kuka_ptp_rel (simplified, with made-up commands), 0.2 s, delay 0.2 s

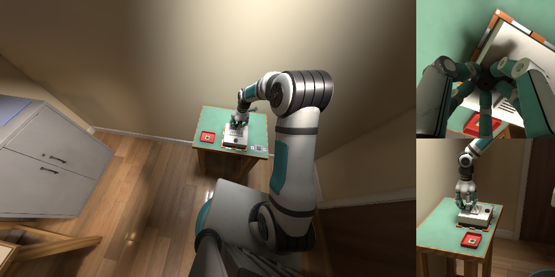R joints -20 41 97 0 42 -142, 589 195 85, 0 0 -100, -95 30 0, 31, tips 0 -24 146, 23 -7 147, 14 19 146, -14 19 146, -23 -8 146. Torso joints 704. Camera 7 209 834, 48 16 -86, 31 -95 0

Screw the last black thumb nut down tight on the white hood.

PTP_REL {A1 -0.04, A2 0.06, A3 -0.10, A4 -0.07, A5 0.11, A6 -3.90}
GRIP(18.6)
SET_thumb({thumb_x 0.0, thumb_y 2.5, thumb_z 0.1})
SET_index({index_x -2.8, index_y 0.9, index_z 0.2})
SET_middle({middle_x -1.2, middle_y -1.6, middle_z 0.2})
SET_ring({ring_x 0.4, ring_y -1.0, ring_z 0.1})
SET_little({little_x 2.7, little_y 0.0, little_z 0.1})
